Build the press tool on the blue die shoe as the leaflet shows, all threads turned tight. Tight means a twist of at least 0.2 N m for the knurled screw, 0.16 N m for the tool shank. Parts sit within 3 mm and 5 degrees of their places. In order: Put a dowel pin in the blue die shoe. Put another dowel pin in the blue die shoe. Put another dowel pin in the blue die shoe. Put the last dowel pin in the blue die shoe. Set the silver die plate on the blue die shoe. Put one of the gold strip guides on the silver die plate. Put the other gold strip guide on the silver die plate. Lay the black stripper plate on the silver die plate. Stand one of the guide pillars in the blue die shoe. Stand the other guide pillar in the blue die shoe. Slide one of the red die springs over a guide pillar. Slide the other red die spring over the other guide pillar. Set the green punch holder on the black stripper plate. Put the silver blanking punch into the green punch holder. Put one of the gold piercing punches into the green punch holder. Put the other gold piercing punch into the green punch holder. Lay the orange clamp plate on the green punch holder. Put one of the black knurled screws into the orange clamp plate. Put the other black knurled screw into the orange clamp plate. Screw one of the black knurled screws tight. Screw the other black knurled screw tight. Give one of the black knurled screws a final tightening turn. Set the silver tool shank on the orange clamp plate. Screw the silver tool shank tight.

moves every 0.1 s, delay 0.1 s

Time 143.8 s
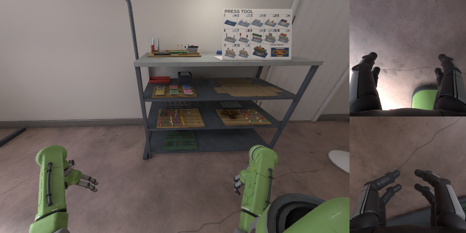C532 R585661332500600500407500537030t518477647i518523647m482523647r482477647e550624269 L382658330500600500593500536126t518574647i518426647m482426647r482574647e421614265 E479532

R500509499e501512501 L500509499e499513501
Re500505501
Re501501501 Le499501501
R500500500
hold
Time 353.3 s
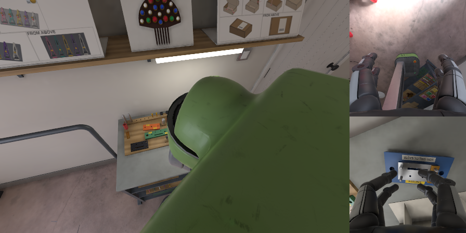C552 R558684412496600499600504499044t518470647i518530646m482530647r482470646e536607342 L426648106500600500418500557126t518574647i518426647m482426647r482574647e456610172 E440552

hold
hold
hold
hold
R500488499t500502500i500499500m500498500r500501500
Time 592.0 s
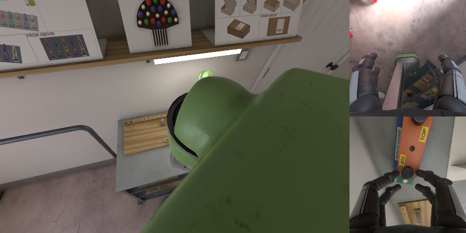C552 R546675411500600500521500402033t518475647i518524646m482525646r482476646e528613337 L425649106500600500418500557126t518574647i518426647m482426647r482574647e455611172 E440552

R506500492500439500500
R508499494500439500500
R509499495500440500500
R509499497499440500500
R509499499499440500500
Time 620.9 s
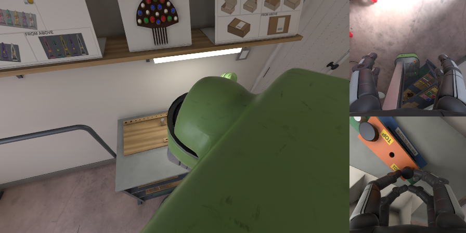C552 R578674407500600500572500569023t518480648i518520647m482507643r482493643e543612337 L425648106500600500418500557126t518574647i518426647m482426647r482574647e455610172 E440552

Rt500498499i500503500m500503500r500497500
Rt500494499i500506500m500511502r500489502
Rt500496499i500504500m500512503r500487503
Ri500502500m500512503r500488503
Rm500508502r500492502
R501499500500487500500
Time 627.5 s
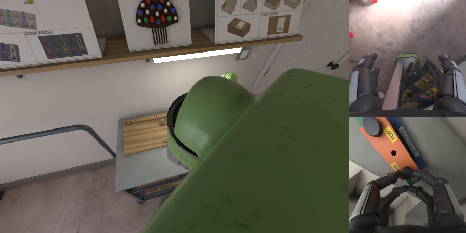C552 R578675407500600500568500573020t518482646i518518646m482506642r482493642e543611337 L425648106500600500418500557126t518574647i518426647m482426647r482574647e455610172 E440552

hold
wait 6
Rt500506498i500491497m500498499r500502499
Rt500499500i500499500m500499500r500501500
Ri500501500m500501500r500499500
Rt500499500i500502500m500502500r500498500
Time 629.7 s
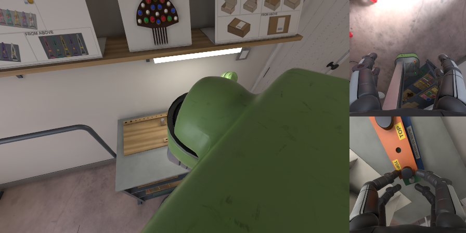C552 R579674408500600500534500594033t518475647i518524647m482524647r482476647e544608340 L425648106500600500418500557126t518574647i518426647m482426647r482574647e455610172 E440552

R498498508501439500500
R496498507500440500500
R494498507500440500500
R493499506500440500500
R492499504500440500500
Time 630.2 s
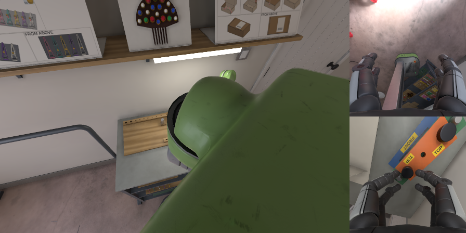C552 R578674413500600500430500572033t518475647i518524647m482524647r482476646e545601344 L425648106500600500418500557126t518574647i518426647m482426647r482574647e455610172 E440552

R491499502500440500500
R490500499500440500500
R490498498501440500500
R491499496500440500500
R493499494500440500500
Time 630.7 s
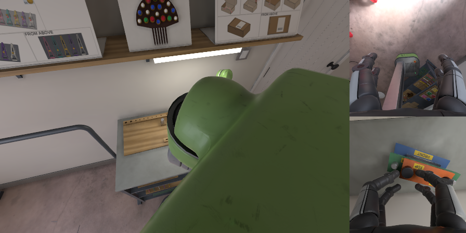C552 R573674414500600500405500469033t518475647i518524647m482524647r482476646e542602344 L425648106500600500418500557126t518574647i518426647m482426647r482574647e455610172 E440552

R494499492500440500500
R495499491500440500500
R496499490500440500500
R498499490500440500500
R501500490500440500500
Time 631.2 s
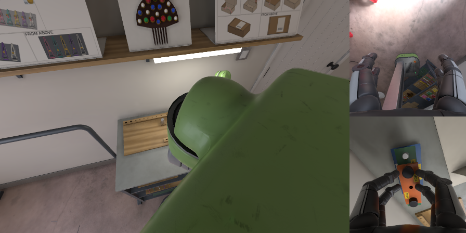C552 R570674410500600500486500401033t518475647i518524647m482524647r482476646e540605340 L425648106500600500418500557126t518574647i518426647m482426647r482574647e455610172 E440552

R503500490500440500500
R505499491500440500500
R506499492500440500500
R507499494499440500500
R509499496500439500500
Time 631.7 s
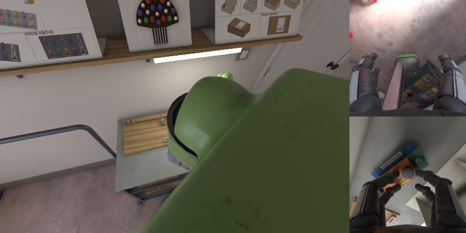C552 R572674406500600501583500444033t518475647i518524647m482524647r482476646e540605336 L425648106500600500418500557126t518574647i518426647m482426647r482574647e455610172 E440552

R509499499500439500500
R507499500500453500500t500505500i500495500m500494500r500505500
R503499500500477500500t500511500i500489500m500489500r500511500
Rt500512500i500488500m500488500r500512500
Rt501503499i500495499m500495499r500505499
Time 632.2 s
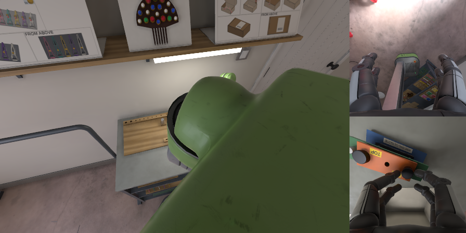C552 R576674405500600500596500527025t518480647i518521647m482520647r482479647e542601337 L425648106500600500418500557126t518574647i518426647m482426647r482574647e455610172 E440552

R500499499t501506497i500489495m500492496r500507496
R500499499t500510495i500483492m500488494r500511494
R498499499500514500500t500511495m500489494r500511494
R494498499500537500500t500513495i500481493m500490496r500510496
R491498499500554499500m500494498r500506498
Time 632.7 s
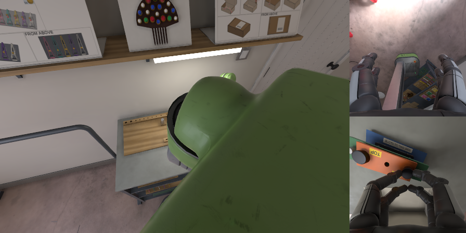C552 R575674405500600500598500520020t518482646i518518646m482506642r482493642e542602336 L425648106500600500418500557126t518574647i518426647m482426647r482574647e455610172 E440552

R490498501500560499500
R491498503501560500500r500506498
R492498505501560500500
R494498507500560500500
R496498508500560500500
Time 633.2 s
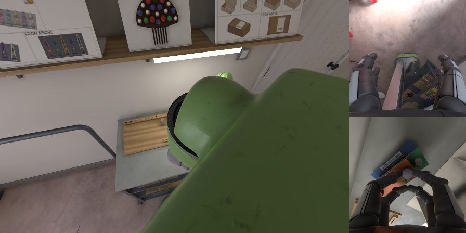C552 R571674407500600500566500425020t518482646i518518647m482506643r482494642e540606336 L425648106500600500418500557126t518574647i518426647m482426647r482574647e455610172 E440552

R498498508501560500500
R499498508501560500500
R501498508500560500500
R503498508500560500500
R505498507500561499500
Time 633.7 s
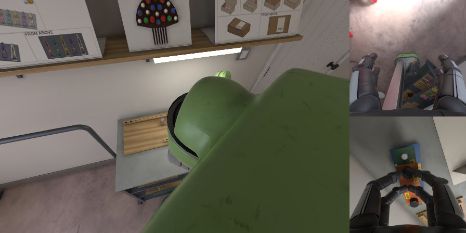C552 R570674411500600500462499408020t519482646i518518647m482506643r482494642e540605341 L425648106500600500418500557126t518574647i518426647m482426647r482574647e455610172 E440552

R507498505500561499500
R508498503500560500500
R509498501501560500500
R509498499500560499500
R508498498500560499500
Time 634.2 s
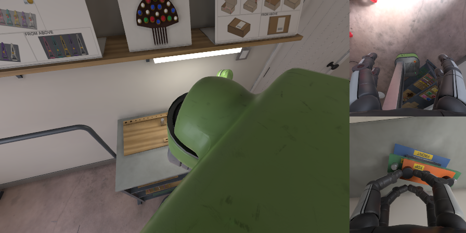C552 R574675414499600500400499494020t519482646i518518647m482506643r482494642e543601344 L425648106500600500418500557126t518574647i518426647m482426647r482574647e455610172 E440552

R508498496500560500500
R507498493500560500500
R505498492500560500500i501481492
R504498491500560500500i501481492
R502498490500561500500i501481492
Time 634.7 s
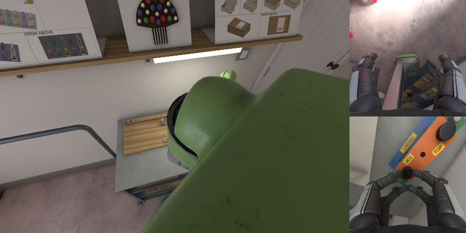C552 R578675412500600500451500587020t519482646i518518647m482506643r482494642e545603343 L425648106500600500418500557126t518574647i518426647m482426647r482574647e455610172 E440552

R500498490500561500500i502482492
R498498490500560500500i502482492
R496498491500560500500i502482492
R495498493500547500500i502482492
R497498496500523500500i502482492
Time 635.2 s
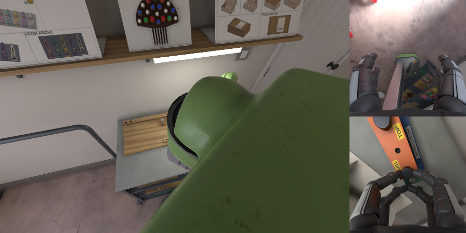C552 R578675407500600500557500582020t519482647i518518647m482506643r482494642e544611338 L425648106500600500418500557126t518574647i518426647m482426647r482574647e455610172 E440552

Ri502481492
Ri502481492
Ri502482492
Ri502482492
Ri502481492
Ri502481492
Ri502482492
Ri502482492
Ri502482492
Ri502481492
Ri502481492
Ri503482492
Rt500507498i501490497m500497499r500503499
Rt500501500i500499500m500499500r500501500
Rt500499500i500501500m500501500r500499500
Rt500498500i500502500m500502500r500498500
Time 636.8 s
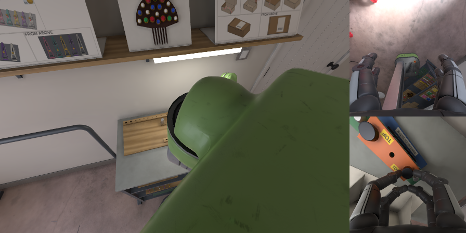C552 R577674406500600500572500569021t519481647i518518647m482506643r482493643e543612337 L425648106500600500418500557126t518574647i518426647m482426647r482574647e455610172 E440552

Rm500502500r500498500
Rt500497500i500502500m500503500r500497500
Rt500495500i500505500m500512502r500489502
Rt500496500m500513503r500487503
Ri500503500m500512503r500488503
Rm500508502r500492502
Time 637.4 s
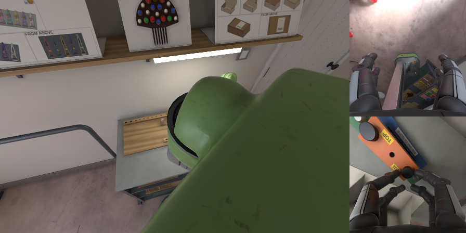C552 R578674406500600500572500569032t519476647i518524647m482516645r482484644e543612337 L425648106500600500418500557126t518574647i518426647m482426647r482574647e455610172 E440552

hold
hold
R501499501500487500500
R503499504500464500500m500501500r500499500
R504498506500448500500
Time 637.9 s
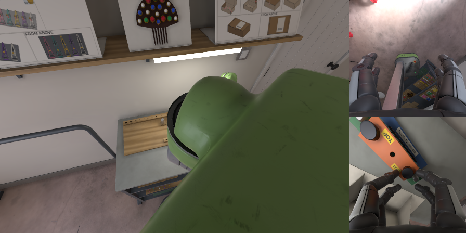C552 R578674407500600500567500574034t519475647i518525647m482524647r482476646e543611338 L425648106500600500418500557126t518574647i518426647m482426647r482574647e455610172 E440552

R502499507500442500500
R500499508500441500500
R498499508500441500500
R497498508500441500500
R495499506500441500500
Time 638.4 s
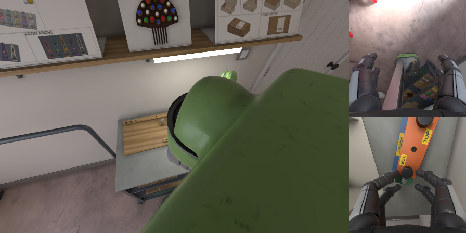C552 R579674411500600500470500595034t519475647i518525647m482524647r482476646e545604342 L425648106500600500418500557126t518574647i518426647m482426647r482574647e455610172 E440552

R493498505501441500500
R492499504501441500500
R492499503500441500500
R491499500500441500500
R490499498500441500500
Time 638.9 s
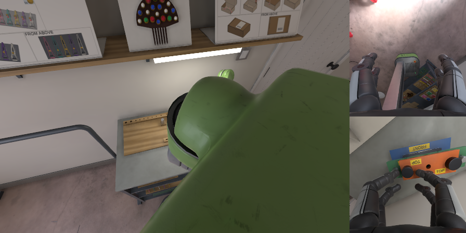C552 R575674414500600500401500517034t519475647i518525647m482524647r482476646e544600345 L425648106500600500418500557126t518574647i518426647m482426647r482574647e455610172 E440552

R491500496500441500500
R492499495500441500500
R493499493500441500500
R494499491500441500500
R496499490500441500500
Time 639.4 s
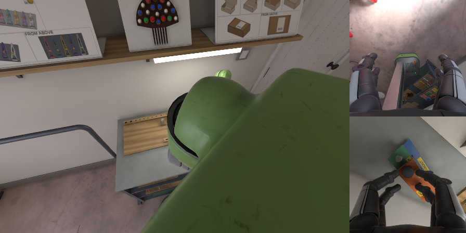C552 R571674413500600500431500427034t519475647i518525647m482524647r482476646e541604342 L425648106500600500418500557126t518574647i518426647m482426647r482574647e455610172 E440552

R498499490500441500500
R500499490500441500500
R502499490500441500500
R504499491500441500500e501495494 Le500501500
R506500492500441500500
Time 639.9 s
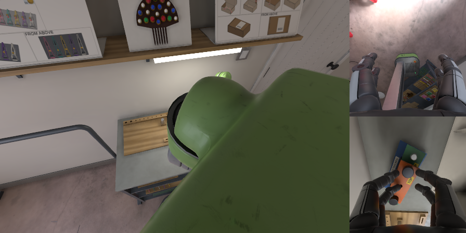C552 R570674408500600500543500410034t519475647i518525647m482524647r482476646e539607337 L425648106500600500418500557126t518574647i518426647m482426647r482574647e455610172 E440552

R508500494500441500500
R508500495500441500500
R508498498500441500500
R507499499500454500500t500506499i500494499m500495500r500504500
R504499499500477500500
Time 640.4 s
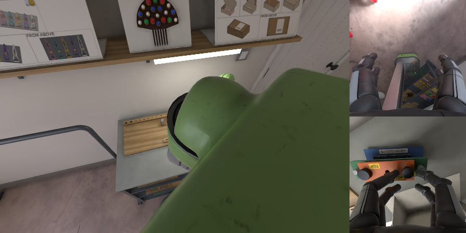C552 R574675405500600500600500497034t519475647i518525647m482524647r482476646e541604336 L425649106500600500418500557126t518574647i518426647m482426647r482574647e455611172 E440552

Rt500506500i500494500m500495500r500504500
Rt500504500i500495500m500495500r500504500
Rt500499500i500500501m500495500r500504500
R499499499m500495500r500504500
Ri500500499m500495500r500504500
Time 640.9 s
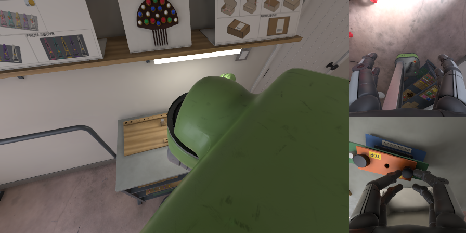C552 R575675405500600500598500518023t519481647i518520647m482517647r482481646e542603336 L425649106500600500418500557126t518574647i518426647m482426647r482574647e455611172 E440552

Rm500495500r500504500
Rm500495500r500504500
Rm500495500r500504500
Rm500495500r500504500
Rm500495500r500504500
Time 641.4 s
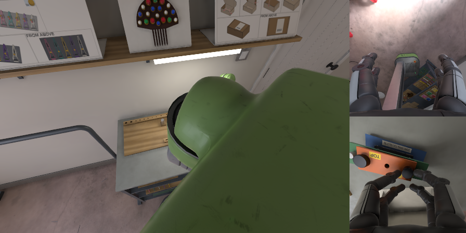C552 R575675405500600500598500517025t519479646i518520647m482511647r482486646e542603336 L425649106500600500418500557126t518574647i518426647m482426647r482574647e455611172 E440552

Rm500495500r500504500
Rr500505500
Rr500505500
Rr500505500
Rt500505499i500492498m500491496r500508497
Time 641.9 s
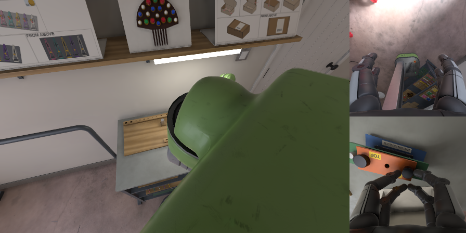C552 R575675405500600500598500517025t519479646i518520647m482506647r482492647e542603336 L425649106500600500418500557126t518574647i518426647m482426647r482574647e455611172 E440552

Rt500516494i500477491m500477487r500521488
Rt500524489i500465482m500465476r500532477
Rt500525487i500464479m500464473r500534475
R498499499500513500500t500525488i500463480m500463474r500534476
R494498499500537500500
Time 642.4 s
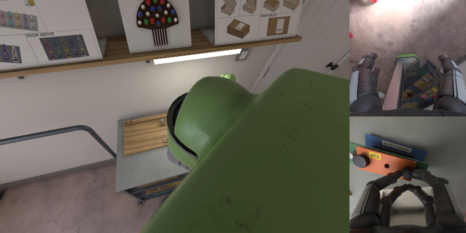C552 R575675405500600500599500515019t518483645i518517646m482504646r482495645e542603336 L425649106500600500418500557126t518574647i518426647m482426647r482574647e455611172 E440552

R491498500500554500500i500464480
R491499502500559499500
R492499504500559499500
R493498506500560500500
R494498507501560500500
